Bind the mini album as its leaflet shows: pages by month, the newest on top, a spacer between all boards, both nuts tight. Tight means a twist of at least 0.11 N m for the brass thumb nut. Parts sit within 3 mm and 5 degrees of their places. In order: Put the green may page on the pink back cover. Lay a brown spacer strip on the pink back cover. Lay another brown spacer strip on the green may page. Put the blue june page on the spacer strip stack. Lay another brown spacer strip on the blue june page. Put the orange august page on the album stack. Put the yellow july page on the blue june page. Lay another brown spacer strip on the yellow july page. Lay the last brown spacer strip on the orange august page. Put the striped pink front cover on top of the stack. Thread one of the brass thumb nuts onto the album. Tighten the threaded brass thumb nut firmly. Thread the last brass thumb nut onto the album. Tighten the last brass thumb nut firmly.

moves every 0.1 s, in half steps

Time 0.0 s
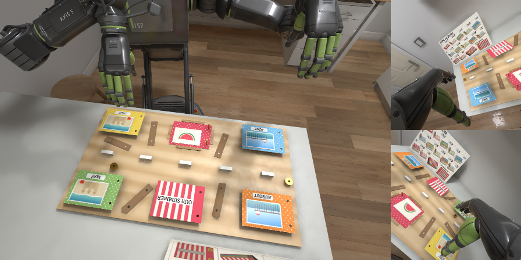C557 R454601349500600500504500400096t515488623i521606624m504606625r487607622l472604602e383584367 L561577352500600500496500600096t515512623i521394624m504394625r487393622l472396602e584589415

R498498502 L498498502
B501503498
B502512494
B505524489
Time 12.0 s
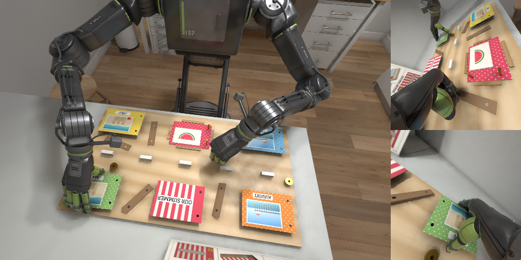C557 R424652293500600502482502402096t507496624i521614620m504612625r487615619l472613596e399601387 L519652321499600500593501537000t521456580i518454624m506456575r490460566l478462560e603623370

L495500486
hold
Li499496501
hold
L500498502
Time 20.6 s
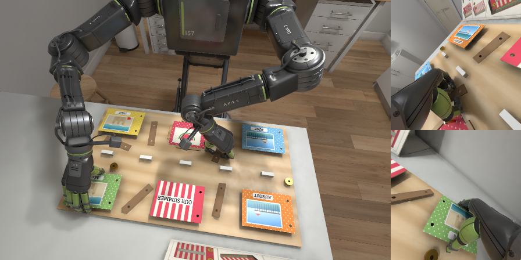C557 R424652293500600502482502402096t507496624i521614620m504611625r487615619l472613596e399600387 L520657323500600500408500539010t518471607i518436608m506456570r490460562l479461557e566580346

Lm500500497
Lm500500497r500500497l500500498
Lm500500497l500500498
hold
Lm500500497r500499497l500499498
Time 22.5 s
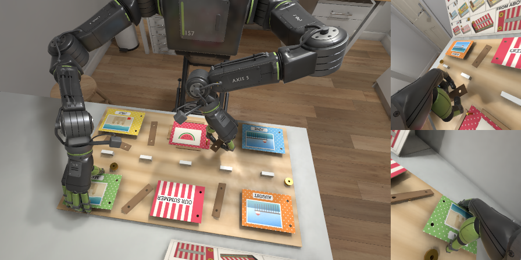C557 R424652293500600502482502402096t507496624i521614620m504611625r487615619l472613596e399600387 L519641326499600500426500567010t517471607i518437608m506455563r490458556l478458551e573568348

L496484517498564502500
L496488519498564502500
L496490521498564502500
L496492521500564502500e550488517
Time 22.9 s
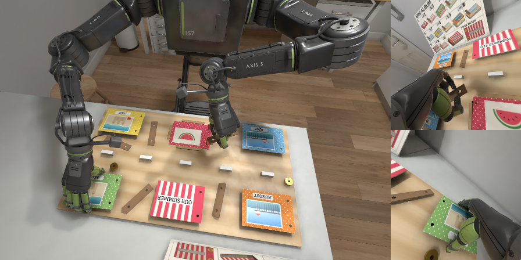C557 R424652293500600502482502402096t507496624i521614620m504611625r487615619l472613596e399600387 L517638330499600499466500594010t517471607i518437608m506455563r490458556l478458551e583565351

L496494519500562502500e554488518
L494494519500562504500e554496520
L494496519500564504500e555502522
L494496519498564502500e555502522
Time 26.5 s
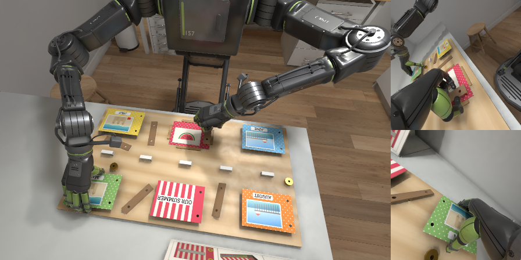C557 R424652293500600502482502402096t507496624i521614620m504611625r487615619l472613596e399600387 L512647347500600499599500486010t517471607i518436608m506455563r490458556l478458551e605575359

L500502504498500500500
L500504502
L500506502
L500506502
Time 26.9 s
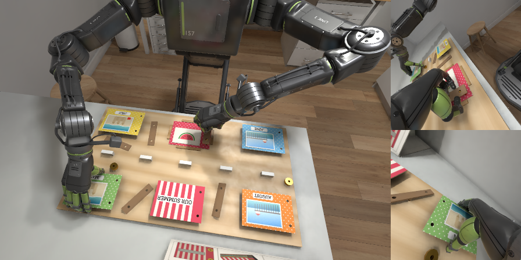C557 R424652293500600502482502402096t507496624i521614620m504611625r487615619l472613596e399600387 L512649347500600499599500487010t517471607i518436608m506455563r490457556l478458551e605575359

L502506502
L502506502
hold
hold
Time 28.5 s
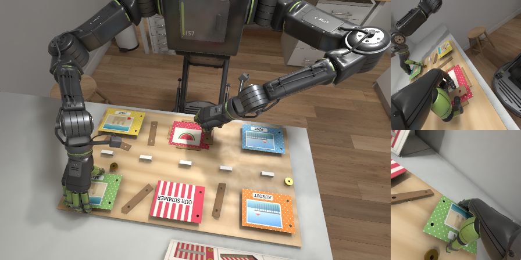C557 R424652293500600502482502402096t507496624i521614620m504611625r487615619l472613596e399600387 L512647347500600505599501487010t517471607i518436608m506455563r490457556l478458551e605576359

L500504502
hold
hold
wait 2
L500500502
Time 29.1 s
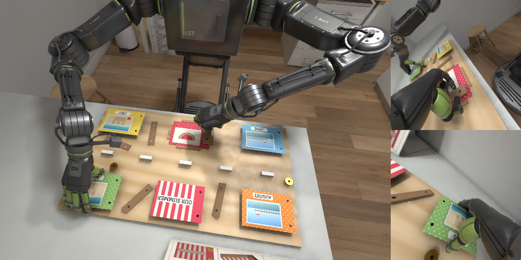C557 R424652293500600502482502402096t507496624i521614620m504611625r487615619l472613596e399600387 L512647347500600504599501487010t517471607i518436608m506455563r490457556l478458551e605575359

L500504502
L500506502
L500504502
L502504502
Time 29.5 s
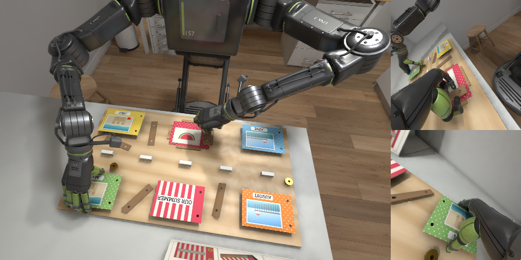C557 R424652293500600502482502402096t507496624i521614620m504611625r487615619l472613596e399600387 L512649347500600504599501487010t517471607i518436608m506455563r490457556l478458551e605576358

L502506502
L500506502
hold
hold
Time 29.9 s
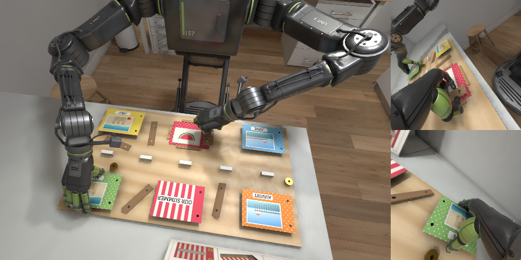C557 R424652293500600502482502402096t507496624i521614620m504611625r487615619l472613596e399600387 L512650347500600504599500487010t517471607i518436608m506455563r490457556l478458551e605577358

hold
L502510500498498500500
L502522500
L500526500
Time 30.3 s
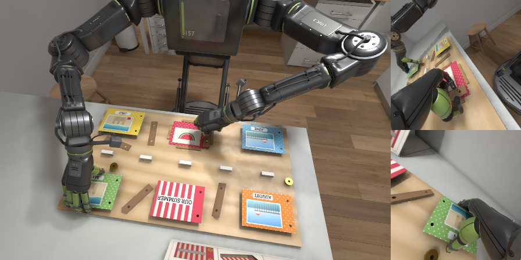C557 R424652293500600502482502402096t507496624i521614620m504611625r487615619l472613596e399600387 L512653347500600504599501488010t517471607i518436608m506455563r490457556l478458551e605578358

L500522502
L502512502
L502502502
hold
L500498502
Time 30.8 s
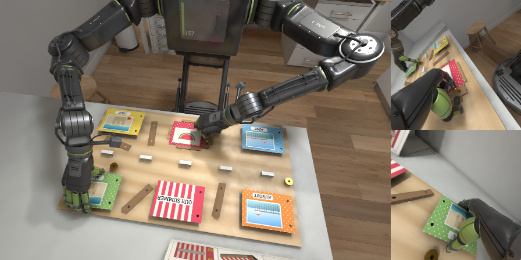C557 R424652293500600502482502402096t507496624i521614620m504611625r487615619l472613596e399600387 L512656347500600504599501488010t517471607i518436608m506455563r490457556l478458551e604580358

Lt499497498i501506497
Lt500499499i501502499
L500496502t500501500i500499500
L500494502t500504500i500497500
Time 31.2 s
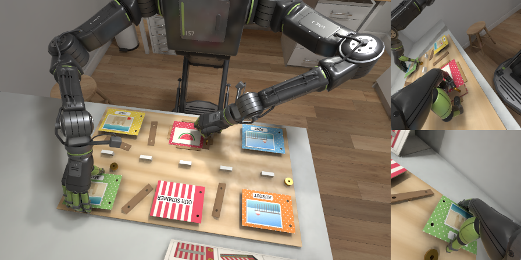C557 R424652293500600502482502402096t507496624i521614620m504611625r487615619l472613596e399600387 L512656347500600503599501488011t517471606i518436608m506455563r490457556l478458551e604580358

R502496502 L500492502t499506500i499494500
R502486502 L500492502t500507501i499492500m500501505r500502504l501502504
R500474502 L500488502t500504500m500501506r500501504l500501503
R500462502 L502480502m500500506r500502507l501502506e502484502
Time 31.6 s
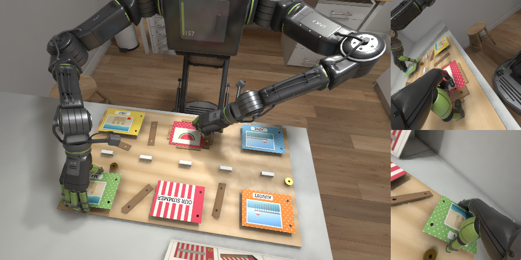C557 R424649293500600502482502402096t507496624i521614620m504611625r487615619l472613596e398599387 L512653347500600503599501488021t517478607i517428608m506456567r490459559l478459554e604579358

R506452503 L502470502m500500506l500501503
R520448514 L500458500m500500505r500500504l500500503
R535452527 L500448496m500501504r500500502l500500502
R554468541 L504440477500494500500r500500502
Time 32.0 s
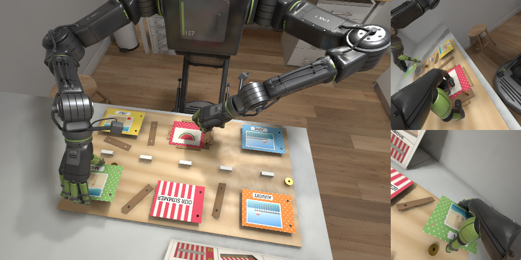C557 R429639297500600502482502402096t507496624i521614620m504611625r487615619l472613596e397596387 L512644346500600503599500489022t517479607i517427608m506457573r490459564l478460558e606574359

R572482553 L509442453498486500500m500500501
R583492560 L514460424498480500500r500500501l501500501e496484500
R587498563 L518484406498476498500r500500501e491496495
R589500563 L517496398498474498500e485504490
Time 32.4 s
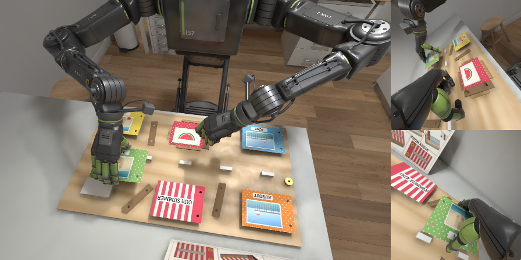C557 R448638310500600501482501402096t507496624i521614620m504611625r487615619l472613596e397596387 L515637328500600502600500505022t517479607i517427608m506456574r490460566l479460559e606571359

R591500565 L517500398498474500500l500501501e478504486
R591498565e526504475 L516498402498474500500
R589498567e531502471 L517498408498476498500
R589496565 L514500418496478498500
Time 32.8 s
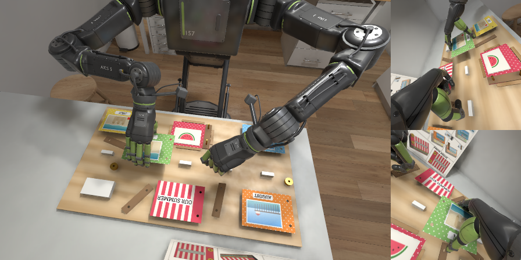C557 R468638324500600501482501402096t507496624i521614620m504611625r487615619l472613596e402597382 L518637306500600502597500524022t517479607i517427608m506456574r490460566l478461560e600572356

R589498565 L513502428496482498500
R587498563 L512506440498484498500
R583498562 L509514453498486500500
R572500555 L505518469496492500500
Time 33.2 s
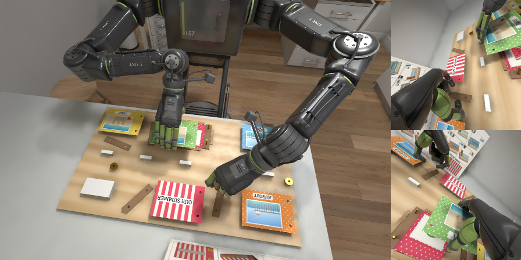C557 R487638337500600501482501402096t507496624i521614620m504611625r487615619l472613596e415600374 L520640293500600500594500535022t517479607i517427608m506456574r490460566l478461560e595576353

R563506548e555494470 L503520486498494498500
R550516539e544484475 L500512496
R537524528e535496484
R522528518
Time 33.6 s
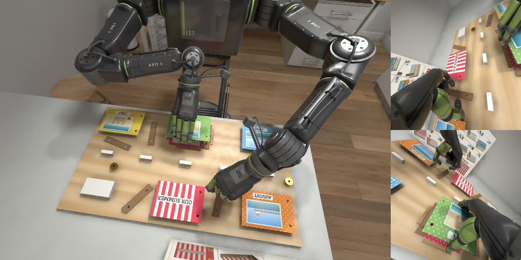C557 R497642344500600502482502402096t507496624i521614620m504611625r487615619l472613596e425600369 L520642292501600500593499537022t517479607i517427608m506456574r490460566l478461560e594577353

R507526507
R500516504
hold
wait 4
R496498500500502500500
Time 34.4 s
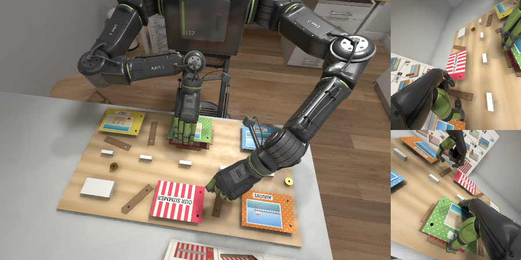C557 R498645345500600502482502402096t507496624i521614620m504611625r487615619l472613596e426602369 L520642292501600500593499536022t517479607i517427608m506456574r490460566l478461560e594577353

L496498502
hold
hold
hold
L500496502t504498501i500497501m500500501
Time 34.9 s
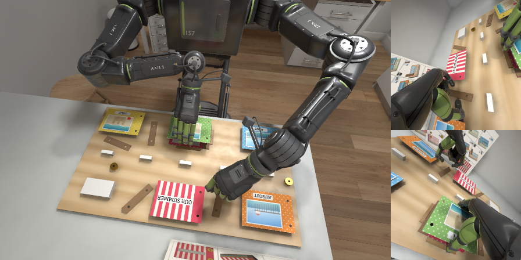C557 R497645345500600502481502402096t507496624i521614620m504611625r487615619l472613596e426602369 L520642292501600500593499536022t517479607i517427608m506456574r490460566l478461560e594577353

Lt526484503i499482507m499501515r500501505l500500501
Lt544465496i501454505m497472546r498491534l500500514
Lt545448482i505443494m497419544r494449554l492477540
Lt523440469i510451482m499398514r493405531l482434536
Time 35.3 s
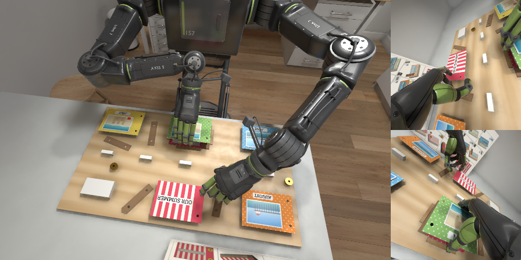C557 R497645345500600502481502402096t507496624i521614620m504611625r487615619l472613596e426602369 L520642292501600500593499537033t567438600i519374611m503405627r486434616l477453590e594577353

Lt498450469i509475485m501423486r493411501l481420510
Lt487469480i506490491r499449482l485441487
Lt491488492i501501501m500493494l496481489
Lt497505505i494522518m499520512r501506504l498497496
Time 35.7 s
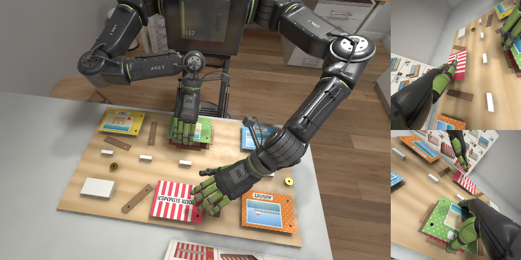C557 R497645345500600502481502402096t507496624i521614620m504611625r487615619l472613596e426602369 L520642292501600500593499536027t560398574i526360601m504353608r483362604l458382591e594577353

Lt494521513i490554529m499567515r503549516l502519511
Lt483535513i492580522m501596483r506589494l512559508
Lt471544503i497571507m503577457r506582461l518574483
Lt470537494i501544497m502536457r504546447l515556459
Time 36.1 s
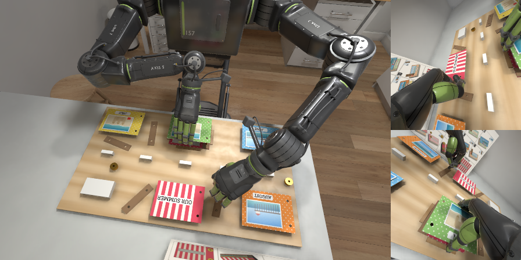C557 R497645345500600502481502402096t507496624i521614620m504611625r487615619l472613596e426602369 L520642292501600500593499536000t537438587i516443627m505453589r489456588l471453589e594577353

Lt481523494i501515497l510521463
L498498502t490512498m500502493
Lt496502498m500500495l501500495
R500498502500502498500 Lt497502499i500502499r500500499
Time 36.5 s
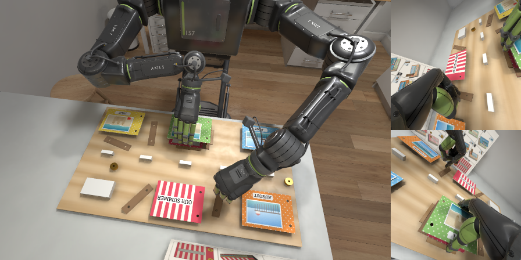C557 R497645345500600502481502402096t507496624i521614620m504611625r487615619l472613596e426602369 L520642292501600500593499536000t522455582i517451625m506456576r490460567l478462561e594577353

R502500502500504496500 Lt499501498
R502504502498504496500 L498500504t499500498
R500504502 L498502504
R500502502500502500500 L498502504i500498501
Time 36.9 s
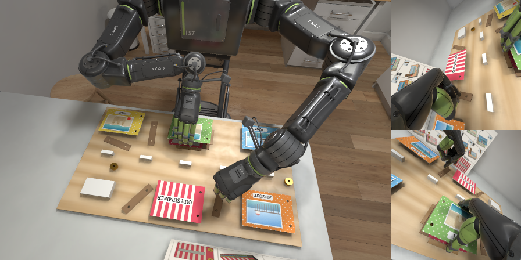C557 R498646345502600501479501402096t507496624i521614620m504611625r487615619l472613596e426603369 L520643292501600500593499536000t521456581i518454624m506456575r490460566l478462560e594577353

L498502504500500502500
L498502504
L498502504
L498508504
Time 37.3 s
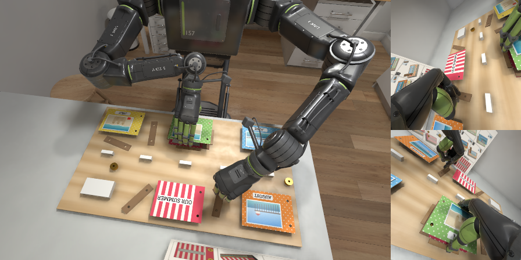C557 R498646345502600501478502402096t507496624i521614620m504611625r487615619l472613596e426603369 L520644293500600500593500536000t521456580i518452625m506456575r490460566l478462560e594578353

L498520504
L498524502
L498522502
R498498502 L500518502
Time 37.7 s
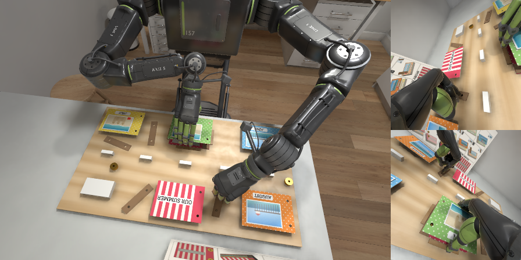C557 R498646345502600501478502402096t507496624i521614620m504611625r487615619l472613596e426603369 L520649293500600500593500536000t521456580i518452625m506456575r490460566l478462560e594581352

L500516502
L498510502e496502496
hold
hold
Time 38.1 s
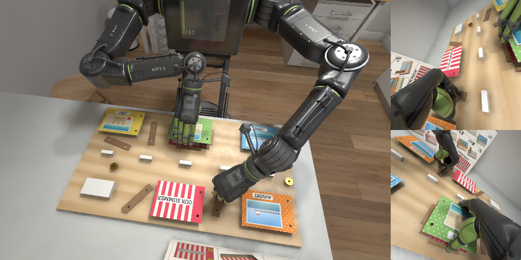C557 R498646345502600501478502402096t507496624i521614620m504611625r487615619l472613596e426603369 L520651293500600500593500536000t521456580i518452624m506456575r490460566l478462560e593582352

hold
hold
R500500502
R500502502
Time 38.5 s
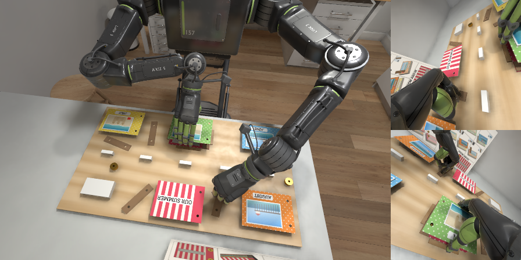C557 R498647345502600501478502402096t507496624i521614620m504611625r487615619l472613596e426603369 L520651293500600500593500536000t521456580i518452624m506456575r490460566l478462560e593582352

R500504502
R498504502
R498504502
R498506502
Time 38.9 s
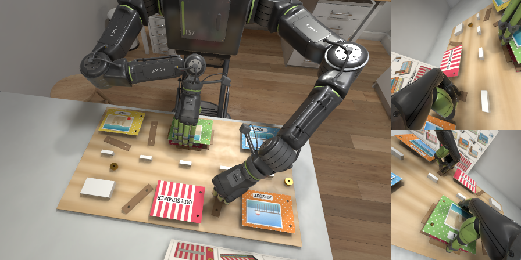C557 R498648345502600502478502402096t507496624i521614620m504611625r487615619l472613596e426604370 L520651293500600500593500536000t521456580i518452624m506456575r490460566l478462560e593582352

R498512502
R500518502
R500512502
hold
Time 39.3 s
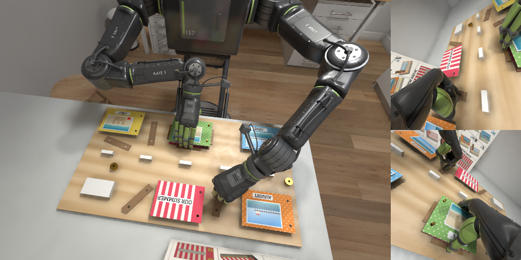C557 R498651345502600502478502402096t507496624i521614620m504611625r487615619l472613596e426606370 L520651293500600500593500536000t521456580i518452624m506456575r490460566l478462560e593582352

hold
Rt502507502i500497501m501500500r500500499
R498496500t500502500i500499500m501500500r500500499
R498494500t500499499i500501499m500501499r500501500l500501499
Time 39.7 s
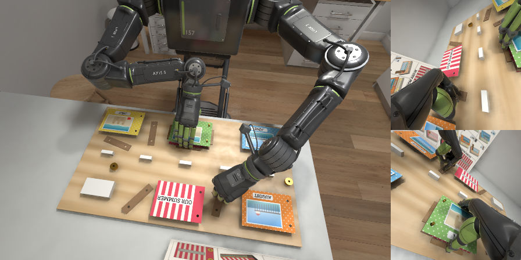C557 R498651345502600501478502402096t507496624i521614620m504612624r487616618l472613596e426606370 L520651293500600500593500536000t521456580i518452624m506456575r490460566l478462560e593582352

R498494500t499497499i500503498m499503498r500503499l500503497
R498492498t500495499i500505497m499505497r500505497l500505495
R500488498t502485494i500509493m500509493r501505495l499508492
R500480498t503485493i500503497m500505495l499506495
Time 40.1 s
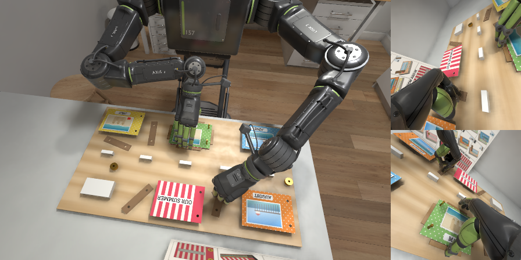C557 R498649344502600501478502402096t508486621i521621615m504619619r487620615l472616593e426605370 L520651293500600500593500536000t521456580i518452624m506456575r490460566l478462560e593582352

R498470500500498500500t503487494i500499500m500502497r500500498
R496458500500496500500t502494497m500499500l500499501
R486448497500492500500t505497499i500497502r500498500l500497503e482466498
R457454492500476500500t504499499m500499500e438462519
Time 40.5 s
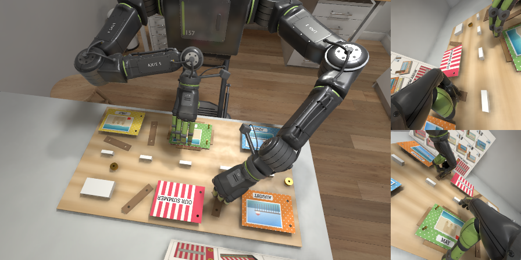C557 R496640343502600502484502401096t513476617i521618617m504619618r487619614l472616593e424600369 L520651293499600500593500536000t521456580i518452624m506456575r490460566l478462560e593582352

R426466486500460500500e398466547
R403482480500452500500
R395494477500446500500t501500500
R395498477500444500500
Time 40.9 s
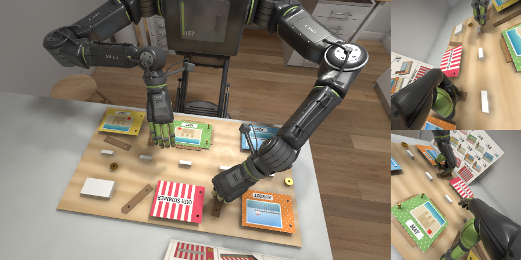C557 R475637338500600503522502403096t515476616i521618617m504618618r487619614l471615594e400594384 L519651293500600500593500536000t521456580i518452624m506456575r490460566l478462560e594582352

R393498477498444498500
R397498479498446498500
R401498478498450500500
R411500479498454500500
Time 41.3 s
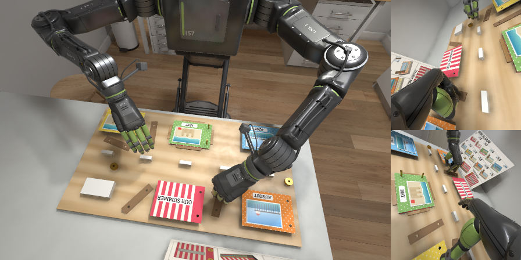C557 R452637333500600502558501419096t515476616i521618617m504618618r487619614l471615594e385591403 L519651293500600500593500536000t521456580i518452624m506456575r490460566l478462560e594582352

R422502482498460500500e483492532
R436506487498466500500e492496517
R451512489498472500500
R467520493500480500500
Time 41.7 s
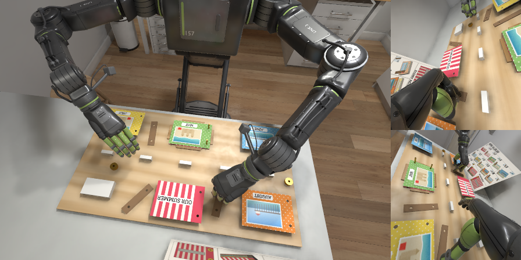C557 R439639330500600501576500435096t515476616i521618617m504618618r487619614l471615594e382591409 L519651293500600500593500536000t521456580i518452624m506456575r490460566l478462560e593582352

R484522498500486500500
R496512500 L502498502
hold
R502498502
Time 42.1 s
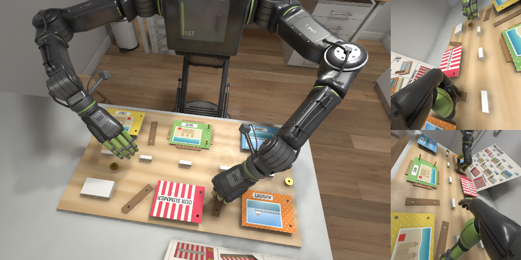C557 R437642330500600501579500438096t515476616i521618617m504618618r487619614l471615594e382593409 L520651293500600500593500536000t521456580i518452624m506456575r490460566l478462560e594582352

hold
hold
hold
hold
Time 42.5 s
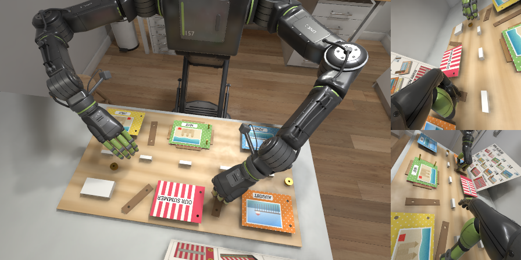C557 R437642330500600501579500438096t515476616i521618617m504618618r487619614l471615594e382593409 L520651293500600500593500536000t521456580i518452624m506456575r490460566l478462560e594582352

R504498502
hold
hold
hold
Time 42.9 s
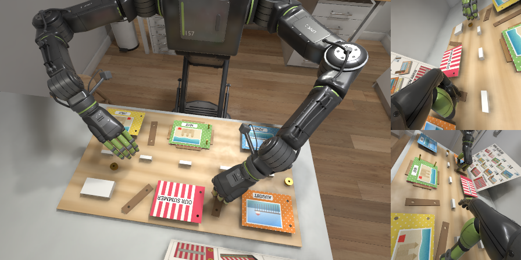C557 R438642330500600501579500438096t515476616i521618617m504618618r487619614l471615594e383593408 L520651293500600500593500536000t521456580i518452624m506456575r490460566l478462560e594582352

hold
Rt509505503i501503499m500501500
Rt539529505i502510494m500505499r500503499
Rt560560493i504518487m500521494r498509496l497502498
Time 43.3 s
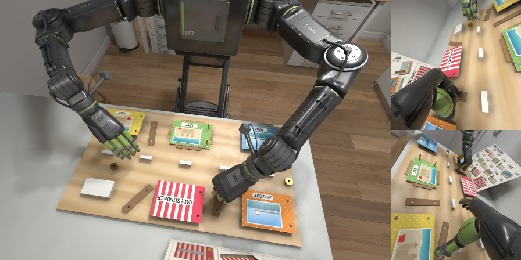C557 R438642330500600501579500438096t541491622i522624614m504622617r487621613l471615594e383593408 L520651293500600500593500536000t521456580i518452624m506456575r490460566l478462560e594582352

Rt553586473i504516488m501530488r496520489l493506494
Rt515593457i504515487m501526486r496520487l490509490
Rt483571463i502509491r497513490l492506493
Rt481535482m500505495
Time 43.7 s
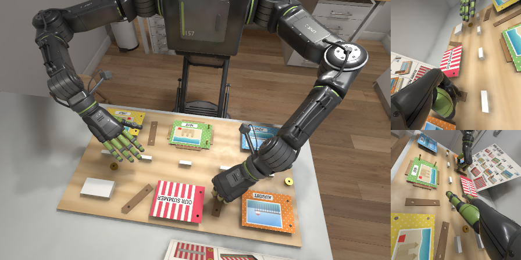C557 R438642330500600501579500438038t570594578i527642598m505652603r483642600l462623586e383593408 L520651293500600500593500536000t521456580i518452624m506456575r490460566l478462560e594582352

Rt485511497i498496504m500499501
Rt493493508i492472523m499472519r500488510l499496503
Rt488479513i490439530m499420517r503442520l503470517
Rt478465510i494417520m501399479r506406494l511431508
